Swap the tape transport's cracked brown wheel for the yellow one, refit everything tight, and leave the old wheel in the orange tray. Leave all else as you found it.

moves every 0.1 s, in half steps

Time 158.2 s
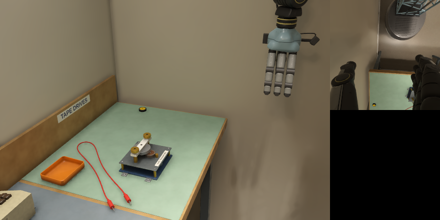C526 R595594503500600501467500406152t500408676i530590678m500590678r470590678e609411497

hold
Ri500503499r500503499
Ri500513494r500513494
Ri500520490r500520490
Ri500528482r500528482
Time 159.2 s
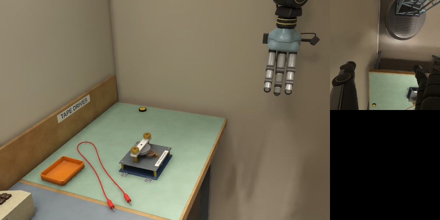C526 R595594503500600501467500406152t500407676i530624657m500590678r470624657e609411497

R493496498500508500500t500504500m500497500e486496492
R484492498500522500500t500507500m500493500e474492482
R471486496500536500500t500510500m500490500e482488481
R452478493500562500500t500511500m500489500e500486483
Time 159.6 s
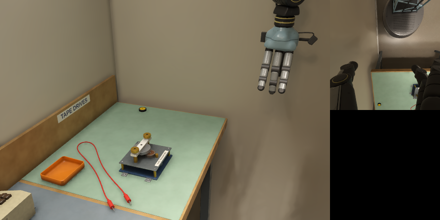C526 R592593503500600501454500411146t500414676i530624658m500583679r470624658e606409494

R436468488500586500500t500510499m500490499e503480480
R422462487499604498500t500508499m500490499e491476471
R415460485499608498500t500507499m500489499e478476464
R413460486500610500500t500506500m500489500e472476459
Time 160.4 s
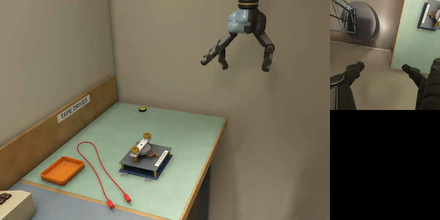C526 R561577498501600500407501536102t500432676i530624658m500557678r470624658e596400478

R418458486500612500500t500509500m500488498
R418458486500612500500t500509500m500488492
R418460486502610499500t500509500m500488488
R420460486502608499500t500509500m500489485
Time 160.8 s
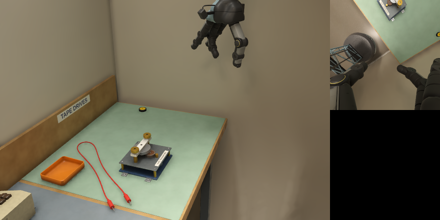C526 R544569495501600499459501591076t500441676i530624658m500541671r470624658e586397465

R422460485502606499500t500509500m500490489
R426462485502604499500t500509497m500490494e459494438
R429464487502600499500t500511492m500497498
R431464488503596501500t500512487m500497499
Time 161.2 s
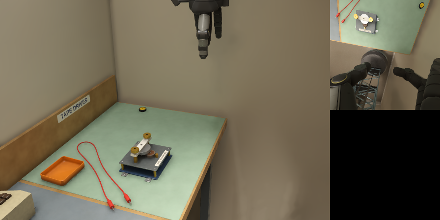C526 R529561492501600499531501595054t500452674i530624658m500530660r470624658e577395452

R431464488503594501500t500511484m500497500
R430466486502594499500t500510488
R430466486502594499500t500509493
R430466486502592499500t500507498
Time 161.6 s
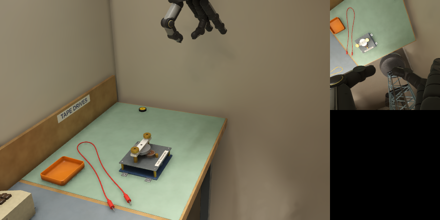C526 R515554489500600499583500556038t500466658i530624658m500527660r470624658e569396440

R433466487502592499500t500496505m500497499
R433468487502590499500t500493504m500499500e466512451
R433468487503590501500t500497500
R433468487503588501500t500502497m500501500
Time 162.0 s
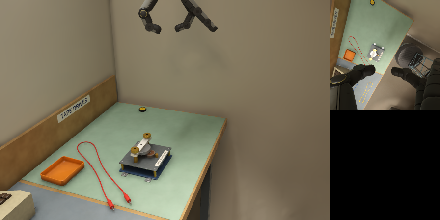C526 R501547486500600500600500495039t500463660i530624658m500526660r470624658e562398429

R437468487502586499500
R446474488500572500500t500503499
R460482492500554500500t500503500e467522453
R480490497500528500500t500502500e478516464
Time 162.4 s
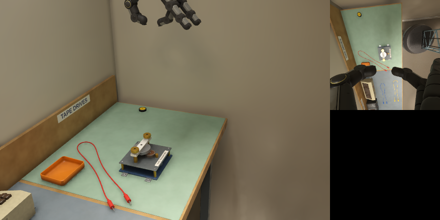C526 R491542484500600499585499447036t500467658i530624658m500526660r470624658e555403419

Rt500503500i500499500m500496499r500499500e488508479
R500500500501500502500i500501499m500501500r500501499
Rm500499500
R501500502500500500500t500502500m500502501
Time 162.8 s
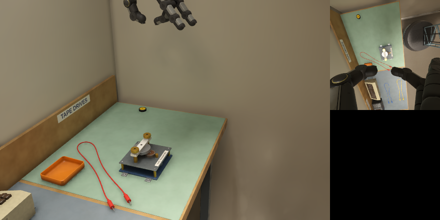C526 R490541483500600500582500443033t500469658i530621660m500525660r470621660e554404417

Ri500504496r500504496
Rm500501500
hold
R503506501i500504496r500504496e502508499
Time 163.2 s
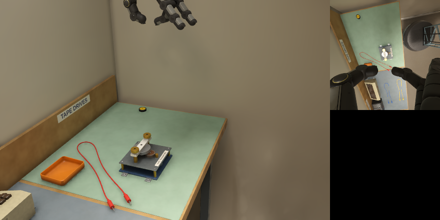C526 R489541483500600500582500443033t500471658i530622660m500526660r470622660e553404417

R502516499i500503497e502518499
R500528500e502528499
R500534500e503534501
R500544500e500542500
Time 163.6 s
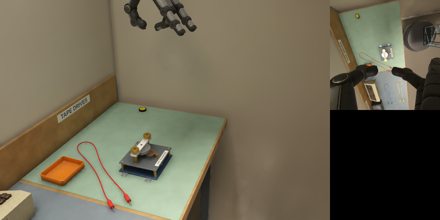C526 R490546483500600500582500443033t500471658i530621661m500526660r470622660e554409417

R500552500i500503497e498548501
R500556500e496550501
R500554500e496548501
R500548500i500503497e498544501
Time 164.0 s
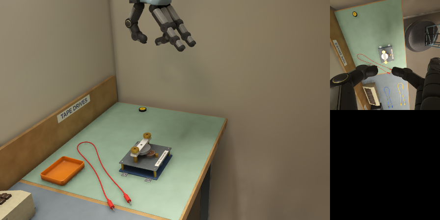C526 R489557483500600500582500443033t500471658i530620662m500526660r470622660e553419417

R500540500e502542499
R500540500i500503497e502544499
R500544500i500503497e501544497
R502548499i500503497e500546500
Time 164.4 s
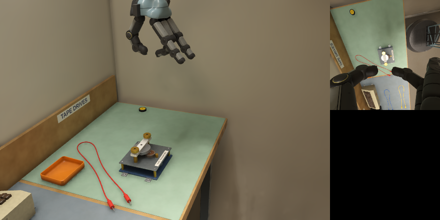C526 R489566483500600500582500443033t500471658i530618663m500526660r470622660e553427417

R500546500i500503497e502544499
R500546500e500546500
R500542500i500505496e502544499
R502546499i500506495e500546500
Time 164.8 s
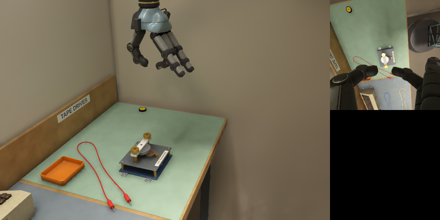C526 R489575483500600500582500443033t500471658i530616665m500526660r470622660e553437417

R500544500e502544499
R500546500i500505496e500546500
R500546500i500505496e500546500
R500544500i500505496e499546498
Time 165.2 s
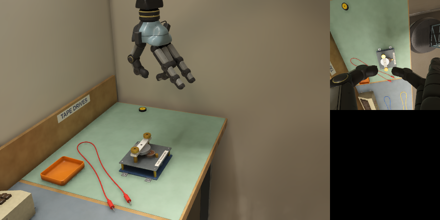C526 R489584483500600500582500443033t500471658i530621660m500526660r470622660e553446417

R500544500i500503497e500544500
R500544500e500544500
R501544502e500544500
R500542500e502544499
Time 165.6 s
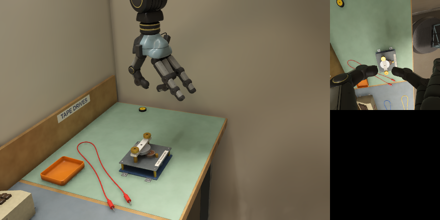C526 R489593483500600500582500443033t500471658i530624657m500526660r470622660e553455417

R500546500e500546500
R502546499e500546500
R500546500e500544500
R500544500e502542499
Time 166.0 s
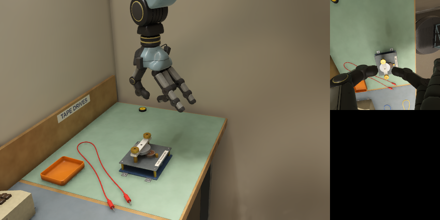C526 R489602483500600500582500443033t500471658i530624657m500526660r470622660e553464417

R500542500e502544499
R500538500e504542499
R500528500e506536498
R500518500e506524498
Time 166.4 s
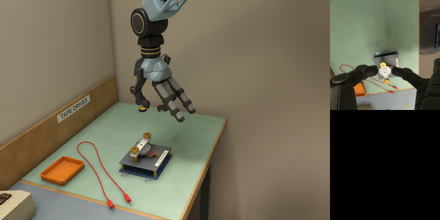C526 R489610483500600500582500443033t500471658i530624657m500526660r470622660e554472417

R501510502e502512499
hold
hold
hold
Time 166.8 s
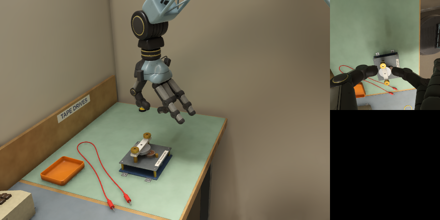C526 R490611483500600500582500443033t500471658i530624657m500526660r470622660e554474417

R502516495e489510487
R503532492e477520479
R505556485500498500500e472526483
R507568485
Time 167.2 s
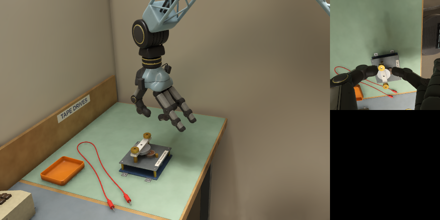C526 R490619481500600500583499444033t500471658i530624657m500526660r470622660e550477414

R506570489
R504562494
R501548497
R502534499
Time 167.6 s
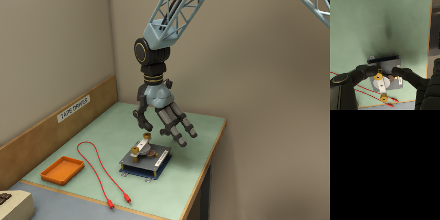C526 R491630480500600500583499444033t500471658i530624657m500526660r470622660e545482416

R499516492
R495506487501492502500
R490500495500458500500
R488500513500420500500
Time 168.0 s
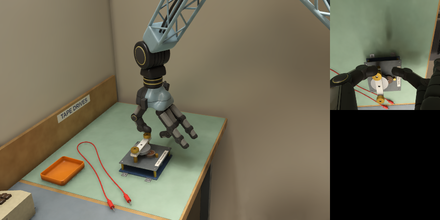C526 R490631480500600500591500459033t500471658i530624657m500527660r470622660e545483417

R482502515500396500500t500501500
R481500512500390500500
R479500506499390498500
R479502502497388499500
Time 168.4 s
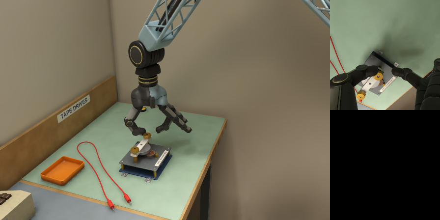C526 R486631483500600500595499532033t500471658i530624657m500527660r470622660e547482427

R481502494498386501500
R485500493498384501500
R489502489500384500500
R493502488500386500500
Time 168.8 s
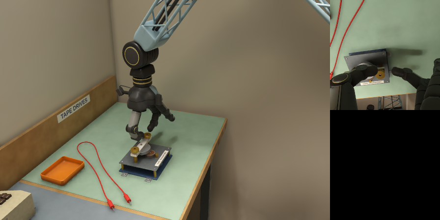C526 R482631481500600500544500590033t500470658i530624657m500527660r470622660e550481436

R496502489498386501500
R499500492498386501500t500502499e525494555
R500500494498386501500e525496555
R502500495500386500500t500503499
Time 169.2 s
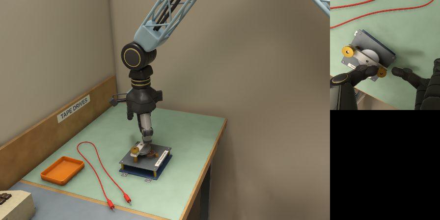C526 R481632479500600500468500595033t500470658i530624657m500527660r470622660e554480445

R503500497500386500500
R503500501498386501500
R501500504497386499500
R500500504497386499500t500504499
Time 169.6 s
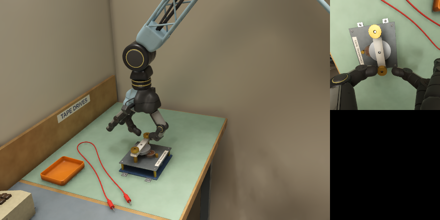C526 R482632478500600500410500544034t500470658i530624657m500527660r470622660e558480454

R496500501498386501500
R494500502498388501500e525512559
R493500503498390501500t500505499
R491500499498390501500
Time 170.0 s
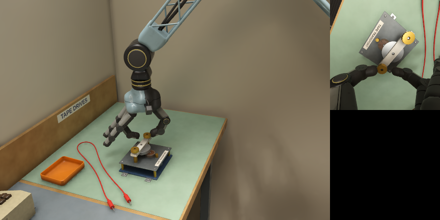C526 R481632478500600500405500469034t500470658i530624657m500527660r470622660e563482465

R490500495498390501500t500506499
R492500490500392500500
R491500488500392500500
R494500483500392500500t500506498
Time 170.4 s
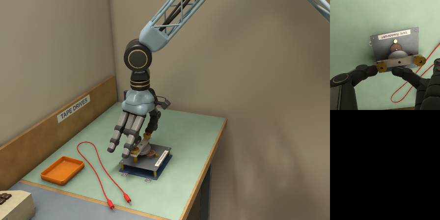C526 R480631477500600500452500412033t500470659i530624657m500527660r470622660e566485474

R497500480498392501500
R502500478497392499500e518524547
R509500477499392498500e522524545
R513500478500392500500t500506497
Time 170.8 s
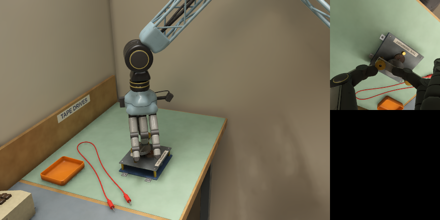C526 R481632474500600500524500403033t500471659i530624657m500527660r470622660e570490483

R518500480500394500500
R522500485500396500500
R527500492500398500500t500506497
R529500498500400500500
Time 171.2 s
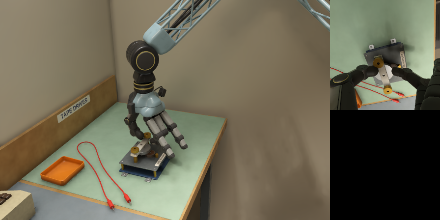C526 R484631471500600500583500444031t500472657i530624657m500527660r470622660e575494490

R527500503500412500500e536532555
R519502504500446500500
hold
Rt500502499
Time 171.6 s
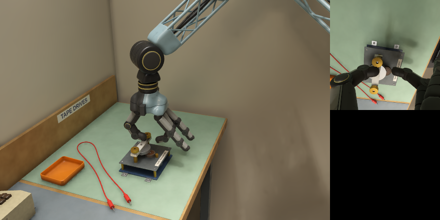C526 R487632471500600501596500474029t500474656i530624657m500527660r470622660e579498497

Rt500501500
R504500505
Rt500500501
Rt500500501
R500500500t500499501
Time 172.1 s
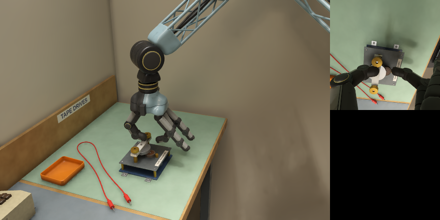C526 R487631471500600501596500473030t500474657i530624657m500527660r470622660e579498497

R495500493
R484500498t500499500
R470498505t500498500
R454498515
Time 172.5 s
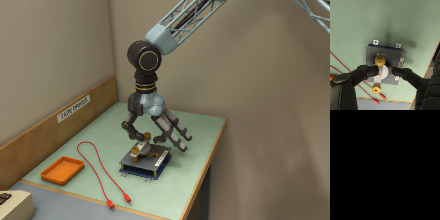C526 R484631471500600501596500473030t500473657i530624657m500527660r470622660e577499497

R445498519
R465500522
R504500526500500500500
R529498532
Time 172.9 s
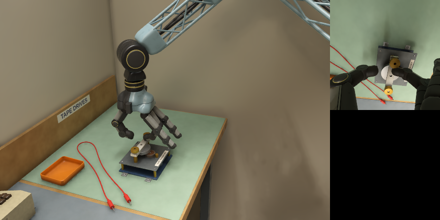C526 R477631474500600500596500473032t500472657i530624657m500526660r470622660e574503497

R526498541e529500521
R507500551
R490502553m500494498
R504500533m500491498
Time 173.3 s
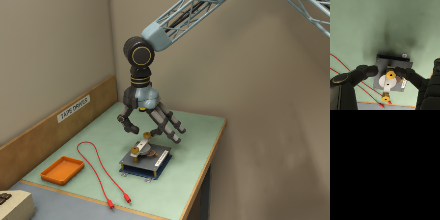C526 R480631483500600500596500472037t500472657i530624657m500532661r470622660e578504501

R534500504m500491498
R559498486m500497500
R566498483m500501500
R533498481
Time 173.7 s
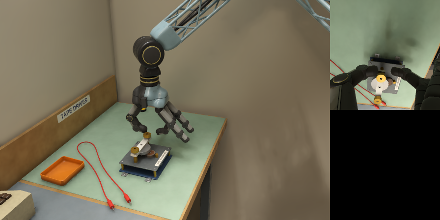C526 R489631483500600500596500473030t500471658i530624657m500525660r470622660e584499501

R493500475
R468500465
R471502453
R494500438t500501501e480500486
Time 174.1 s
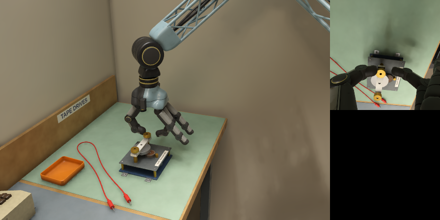C526 R486631478500600500596500472035t500468658i530624657m500526660r470622660e581498499

R512502442
R502502467t500505499
R471500496t500505499
R442502516t500502499
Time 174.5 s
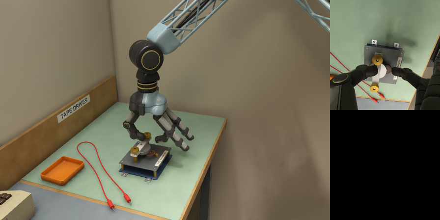C526 R485631470500600500596500473032t500471658i530624657m500526660r470622660e578498497

R436502522
R465500522t500499500
R506498526
R527498532
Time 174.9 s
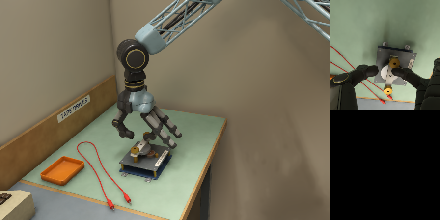C526 R478631474500600500596500473032t500472658i530624657m500526660r470622660e574503497

R525500542
R507500551
R489500551m500494499
R502500533m500491498e515510516
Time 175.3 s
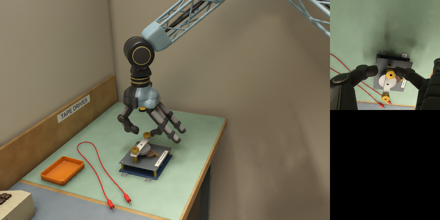C526 R480631483500600500596500472038t500471658i530624657m500532662r470622660e578503500

R533500507m500491497e528490511
R561500487m500496498e538472505
R566496483m500501500e540464500
R535500478
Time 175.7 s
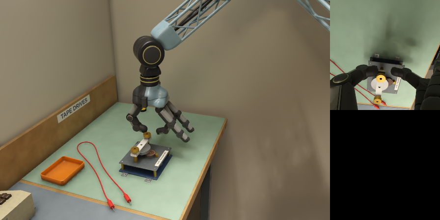C526 R489631483500600500596500473030t500471658i530624657m500524659r470622660e584499501

R493500475
R468500465
R471500453
R494500445
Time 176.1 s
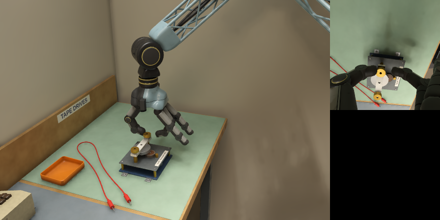C526 R486631477500600500596500472035t500468658i530624657m500526660r470622660e581499499

R513502446t500504499
R502502467t500505499
R472500494t500506499
R460500509t500503499
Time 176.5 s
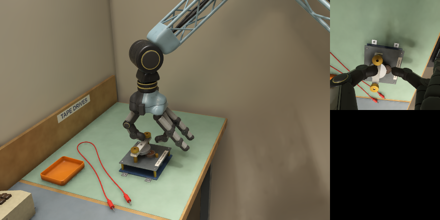C526 R485631470500600500596500473032t500471658i530624657m500526660r470622660e578498496

Rt500501500
R496500501t500499500
hold
hold
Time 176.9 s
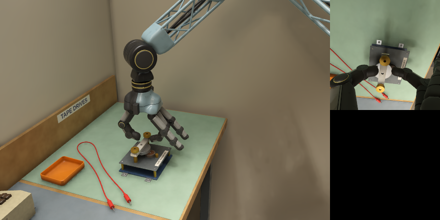C526 R482631471500600500596500473031t500472658i530624657m500526660r470622660e576500497

R500500500
R500498500
R481498507
R459500516e479528506
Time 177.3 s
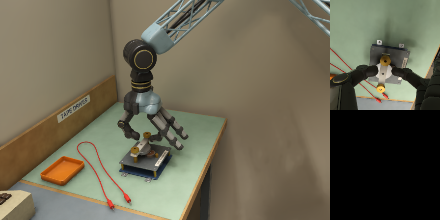C526 R481631472500600500596500473032t500471658i530624657m500526660r470622660e576500496

R468500523
R504500528
R529498532
R526498541
